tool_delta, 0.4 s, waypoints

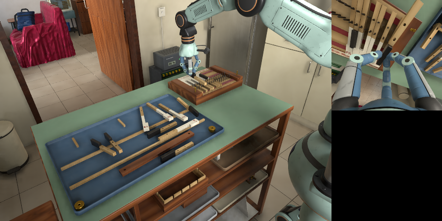R 93 476 1057, 6 100 1, -86 6 -50, 6, tips 0 -21 146, 6 3 146, -5 2 146. Base. Camera 1415, -3 55 84, 100 5 0

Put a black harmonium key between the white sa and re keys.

R476468519501499492494t500509496i490495494m511494493 B500500500
